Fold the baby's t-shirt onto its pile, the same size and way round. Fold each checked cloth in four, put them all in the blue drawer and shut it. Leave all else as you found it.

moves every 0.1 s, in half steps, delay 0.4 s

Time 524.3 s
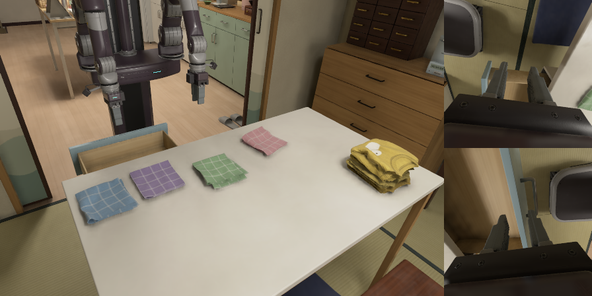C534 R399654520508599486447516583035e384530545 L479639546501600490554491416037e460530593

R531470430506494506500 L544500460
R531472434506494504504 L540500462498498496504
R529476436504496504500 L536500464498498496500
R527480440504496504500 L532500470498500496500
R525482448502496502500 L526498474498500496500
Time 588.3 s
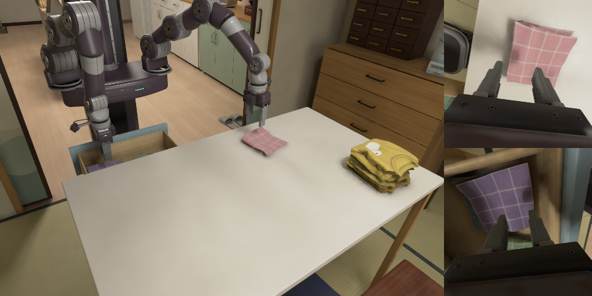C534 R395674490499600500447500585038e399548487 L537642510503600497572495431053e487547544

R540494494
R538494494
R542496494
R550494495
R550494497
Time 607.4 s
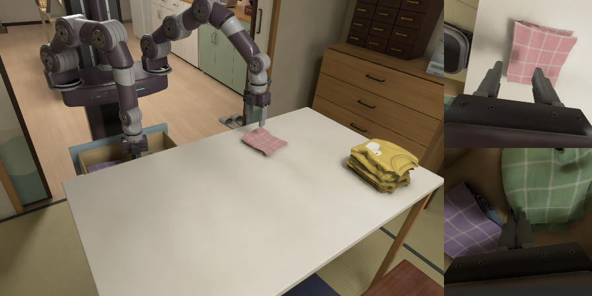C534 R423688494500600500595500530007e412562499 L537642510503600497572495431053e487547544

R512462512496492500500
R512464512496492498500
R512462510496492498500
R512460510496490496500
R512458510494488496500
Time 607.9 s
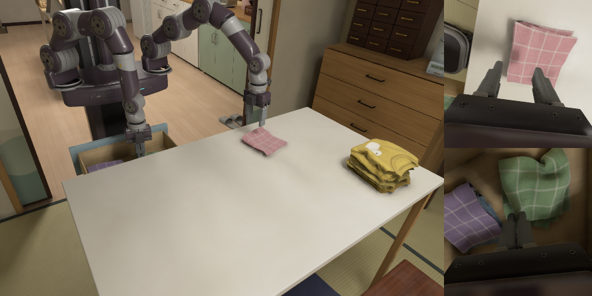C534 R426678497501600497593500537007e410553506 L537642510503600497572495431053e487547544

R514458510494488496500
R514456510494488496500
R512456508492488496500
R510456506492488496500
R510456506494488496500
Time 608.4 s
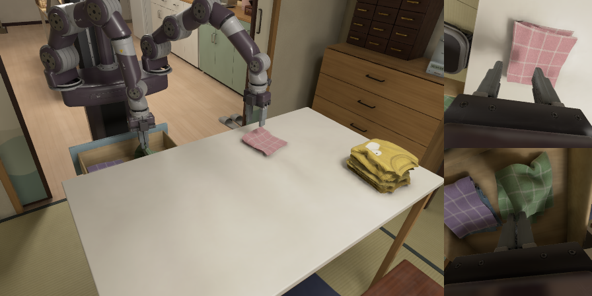C534 R430667500504600493589500545007e406544513 L537642510503600497572495431053e487547544

R508456504494488496500
R506458504492488494500
R504456502492486494500
R504454498492486494500
R506452496492486492500
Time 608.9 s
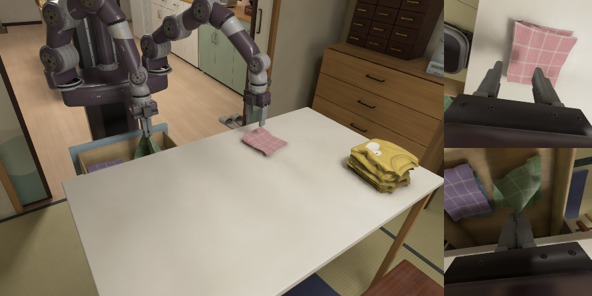C534 R434655502509599487583500555007e399536518 L537642510503600497572495431053e487547544

R506450496492484492500
R506448494490484492500
R506446494490484490500
R506446494490482490500
R508448492492484490500
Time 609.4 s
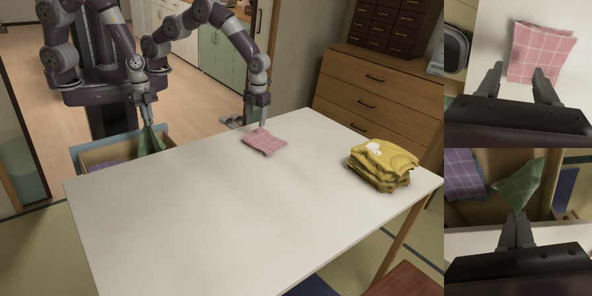C534 R436643502517597481575499566007e390529522 L537642510503600497572495431053e487547544

R508454492492486490500
R508458494492486490500
R504462496494488492500
R504468496496490494500
R502478496498494496500
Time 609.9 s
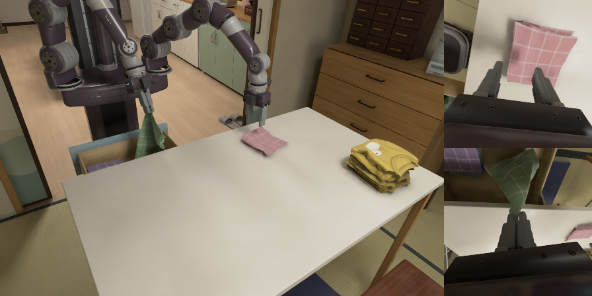C534 R439628500529593476564500577007e379522525 L537642510503600497572495431053e487547544

R502486496498496496500
hold
hold
hold
hold
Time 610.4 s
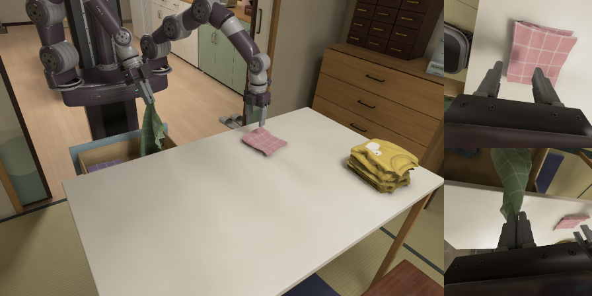C534 R441619499538589475555499583007e371518526 L537642510503600497572495431053e487547544

hold
hold
hold
hold
hold
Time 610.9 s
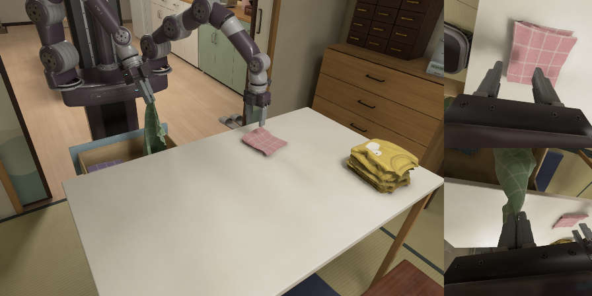C534 R441619499539589475555500584007e371518526 L537642510503600497572495431053e487547544

hold
hold
hold
hold
hold
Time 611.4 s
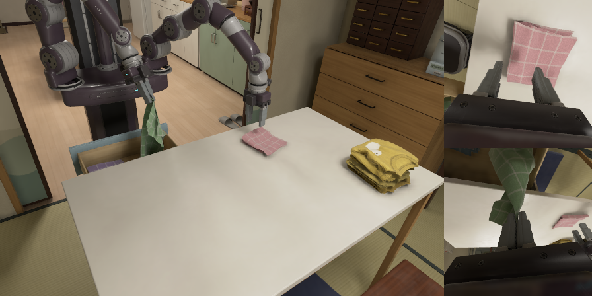C534 R441619499539589475555500584007e371518526 L537642510503600497572495431053e487547544

hold
hold
hold
hold
hold
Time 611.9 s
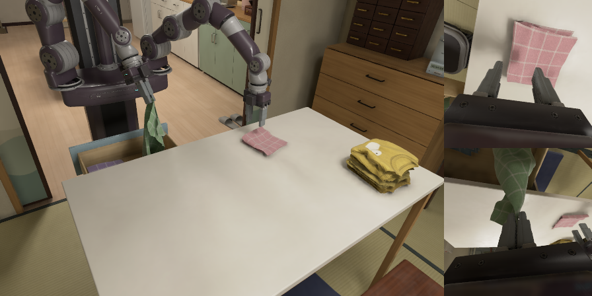C534 R441619499539589475555500584007e371518526 L537642510503600497572495431053e487547544

hold
hold
hold
hold
hold
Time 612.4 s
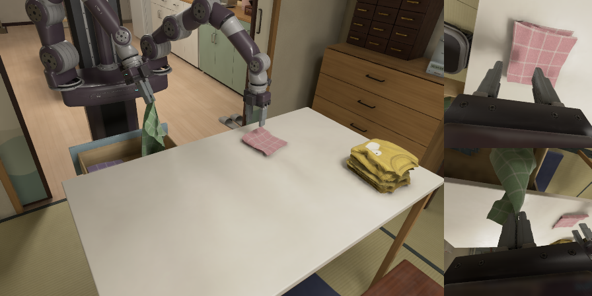C534 R441619499539589475555500584007e371518526 L537642510503600497572495431053e487547544

hold
hold
hold
hold
hold
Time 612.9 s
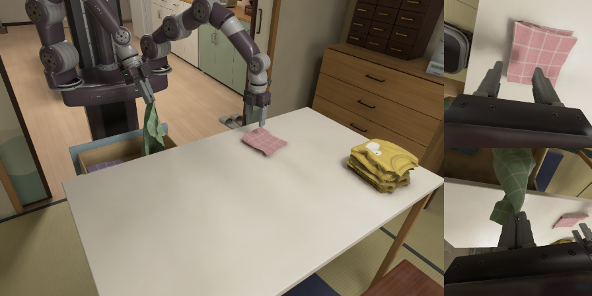C534 R441619499539589475555500584007e371518526 L537642510503600497572495431053e487547544

hold
hold
hold
hold
hold
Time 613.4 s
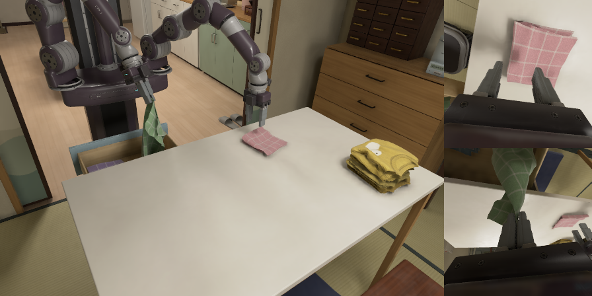C534 R441619499539589475555500584007e371518526 L537642510503600497572495431053e487547544

hold
hold
hold
hold
hold
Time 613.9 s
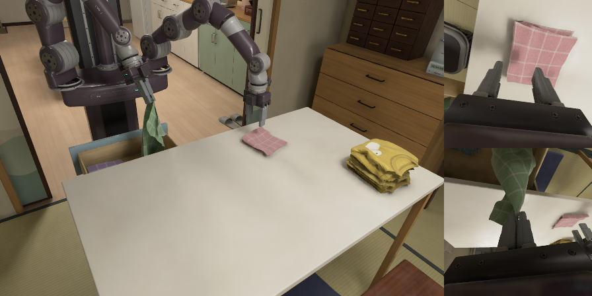C534 R441619499539589475555500584007e371518526 L537642510503600497572495431053e487547544

hold
hold
hold
hold
hold
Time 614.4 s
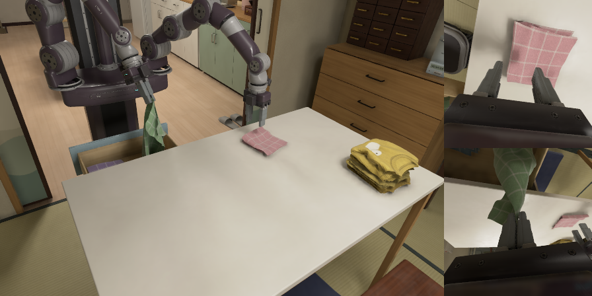C534 R441619499539589475555500584007e371518526 L537642510503600497572495431053e487547544

hold
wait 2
Re492508502 Le500500498
Re488512504
R496494502500498498500
R498488500498496498500
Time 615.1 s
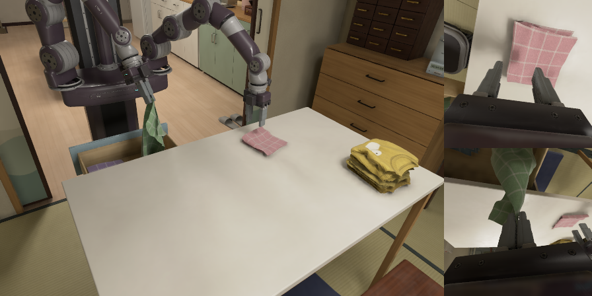C534 R441619499539589475555500584007e371518526 L537642510503600497572495431053e487547544

R502478496496492494500
R506468494494488490500
R506458494494484488500
R506452494494482486500
R508454494494482486500
